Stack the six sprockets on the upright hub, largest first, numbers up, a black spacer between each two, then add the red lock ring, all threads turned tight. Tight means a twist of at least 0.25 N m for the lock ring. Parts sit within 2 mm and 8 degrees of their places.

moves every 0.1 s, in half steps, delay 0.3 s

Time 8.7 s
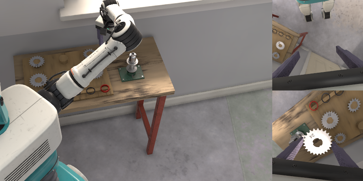C553 R498806542503600508411499546098e510711469 L358753441500600500439500421128e340690369

R557514497
R529516498
R510508499
hold
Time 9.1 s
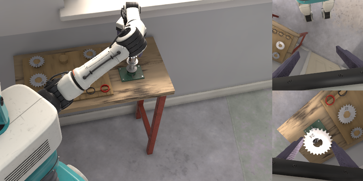C553 R520807540504600508414499550098e514714464 L358753441500600500439500421128e340690369

hold
R498506501
R498514499
R499516498
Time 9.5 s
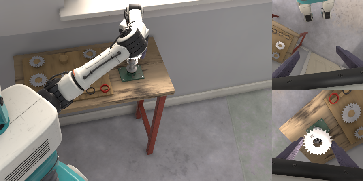C553 R522808540504600508414500550098e515715465 L358753441500600500439500421128e340690369

R499514498
R500512500
R500510500
R501506502
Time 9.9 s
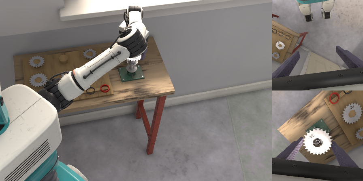C553 R522811540504600507414500550098e515716465 L358753441500600500439500421128e340690369

R501504502
R499502498
R497502497
R499504498
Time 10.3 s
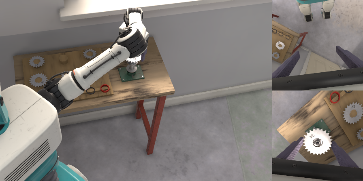C553 R522813540504600507414500550098e515717466 L358753441500600500439500421128e340690369

R501504502
R500504500
hold
hold
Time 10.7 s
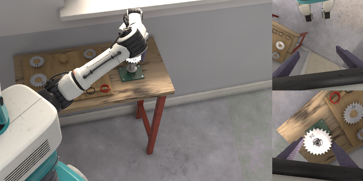C553 R522814540504600508414500550098e515717466 L358753441500600500439500421128e340690369

hold
R500510500
R500522500
R500532500
R500536500
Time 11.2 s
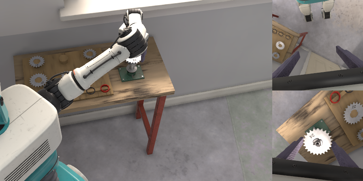C553 R522814540504600508414500550098e515717466 L358753441500600500439500421128e340690369

R500528500
R500514500500498500511
R500504500
R500502500500500500500
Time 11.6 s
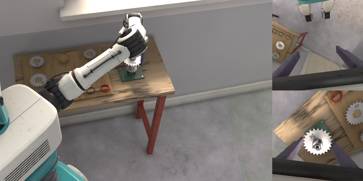C553 R522821540504600507414500550098e515719468 L358753441500600500439500421128e340690369

hold
R500500500498500501500
R500494500491500505500
R500490500486500508500
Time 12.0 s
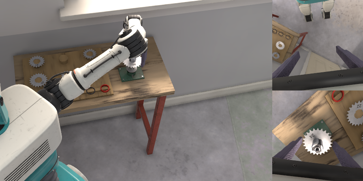C553 R522823540504600508413500550109e515720469 L358753441500600500439500421128e340690369

R500492500489500507500
hold
hold
hold
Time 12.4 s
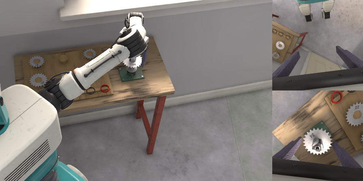C553 R522822540501600502413500550109e515723471 L358753441500600500439500421128e340690369

R500486500
R500468500
R499446498
R498434499500500500460
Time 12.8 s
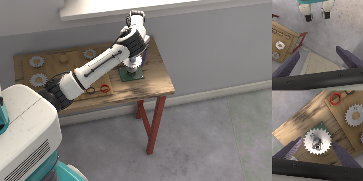C553 R522821540500600500413500550109e515723472 L358753441500600500439500421128e340690369

R490444492500500500460
R474464482500502500460
R451482466
R431492450498502501460
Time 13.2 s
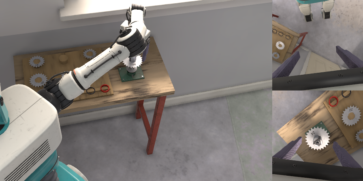C553 R521811540500600500413500550109e514719469 L358753441500600500439500421128e340690369

R418498443498504501475
R415502440501504502500
R413508441501504502500
R415514440499504502500
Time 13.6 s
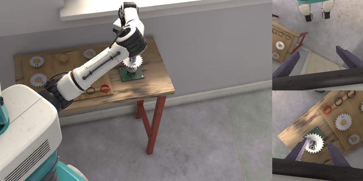C553 R511805533501600500414500551063e514712462 L358753441500600500439500421128e340690369

R418524443499504502500
R421536447499504502500
R429552451499504502500
R439568457498504501500
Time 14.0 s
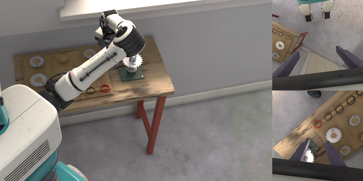C553 R492807519501600500416500554057e511704456 L358753441500600500439500421128e340690369

R454580469500504500500
R470582479
R485566490501502502500
R495542497
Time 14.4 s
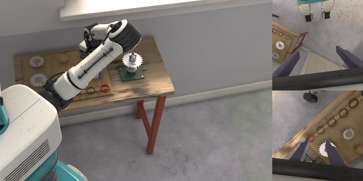C553 R477818509501600500417501556057e507702461 L358753441500600500439500421128e340690369

R500520500
hold
hold
hold
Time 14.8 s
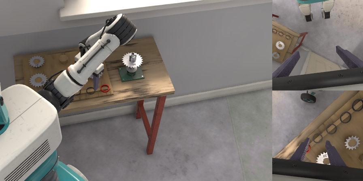C553 R473833506500600500418500558057e505706471 L358753441500600500439500421128e340690369

R500510500
R500524500
R500538500
R501544502
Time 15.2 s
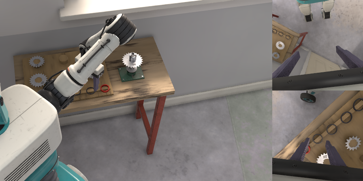C553 R473833506500600500418500558057e505707472 L358753441500600500439500421128e340690369

R501532502
R500516500500500500500
R499506498
R500502500
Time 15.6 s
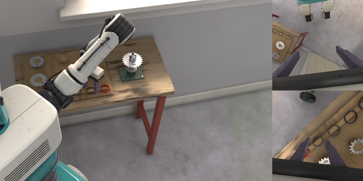C553 R473842506500600500418500558057e504712478 L358753441500600500439500421128e340690369

hold
R500500500500500500472
hold
hold
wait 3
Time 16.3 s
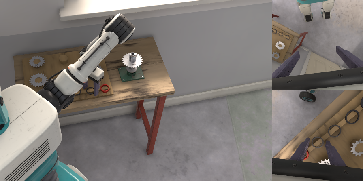C553 R473843506500600500418500558057e503713478 L358753441500600500439500421128e340690369

hold
hold
R500482500
R501460502
R505432503
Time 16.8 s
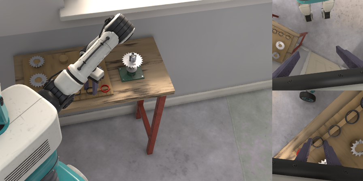C553 R473843506500600500418500558042e503713478 L358753441500600500439500421128e340690369

R512410507
R526402518498498501500
R538404527498496501500
R554416539
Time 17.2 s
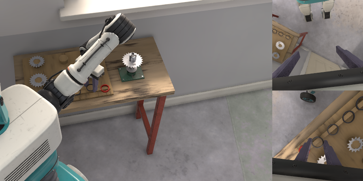C553 R473834506500600500418500558042e504707472 L358753441500600500439500421128e340690369

R567432548500498500500
R579450555500498500500
R587464559499498498500
R588480563499496498500
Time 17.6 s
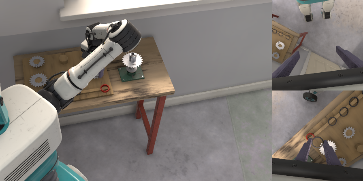C553 R481814512500600500417500556042e509702458 L358753441500600500439500421128e340690369

R590490565
R592496564
R589502561501498498500
R572512551
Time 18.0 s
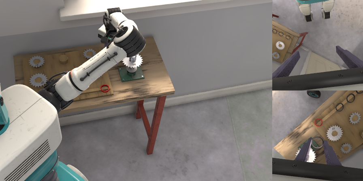C553 R500805525499600499416500554041e512707458 L358753441500600500439500421128e340690369

R551522536
R526530520
R508530508
R501518502
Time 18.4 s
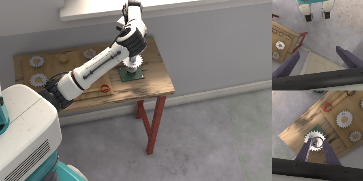C553 R518806537499600499415500553042e514716466 L358753441500600500439500421128e340690368

hold
hold
R500500500
R500502500
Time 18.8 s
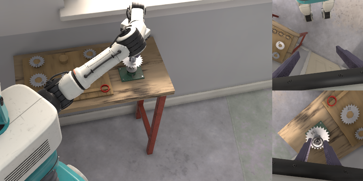C553 R522811540500600500415500553042e514719469 L358753441500600500439500421128e340690369

R500504500
R500506500
R500506500
R500506500
R499504498
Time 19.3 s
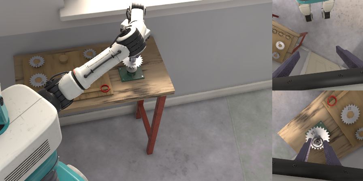C553 R522812540500600500415500553042e514719469 L358753441500600500439500421128e340690369

hold
R499504498
R500506500
hold
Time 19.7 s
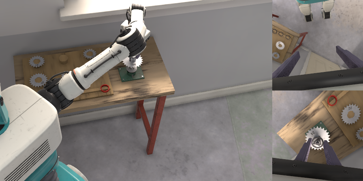C553 R522813540500600500415500553042e514720469 L358753441500600500439500421128e340690369

hold
R500500500
hold
R500502500
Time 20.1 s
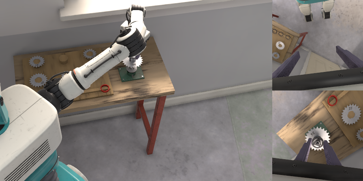C553 R522814540500600500415500553041e514720470 L358753441500600500439500421128e340690369

R500510500
R500520500
R500530500
R500534500
R501526502
R500516500500500500510
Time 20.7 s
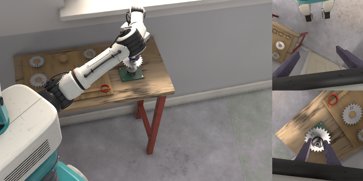C553 R522817540500600500415500553041e514721470 L358753441500600500439500421128e340690369

hold
hold
hold
hold
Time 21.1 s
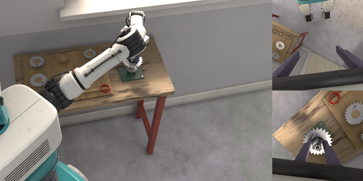C553 R522822540500600500415500553042e514723472 L358753441500600500439500421128e340690369

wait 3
R500486500
R500468500500500500540
R500446500500502500540
R498434501500504500540
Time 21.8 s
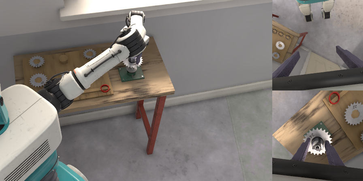C553 R521822540500600500415500553051e514723472 L358753441500600500439500421128e340690369

R489444499500504500540
R474462495500506500540
R444480492500512500540
R418492487498516501525
